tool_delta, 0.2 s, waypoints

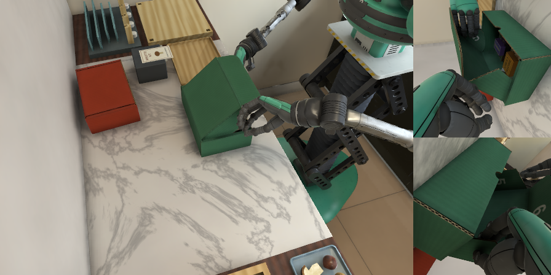R 15 669 784, -97 9 -25, 25 2 -97, 0, tips 16 41 122, 20 56 125, 4 55 126, -13 52 122, -27 53 109. L 107 623 515, -75 62 -24, 31 2 -95, 4, tips 15 -38 124, 21 -56 125, 4 -59 125, -12 -58 121, -28 -60 110. Base. Camera 779, 0 79 62, 100 0 0

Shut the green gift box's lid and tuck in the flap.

R501500500500501500500t503509497i500496498m500499499r500499500l500501500 L447405539499559497502t500501500i500499500m500500500r500499500l500500500 B500501500
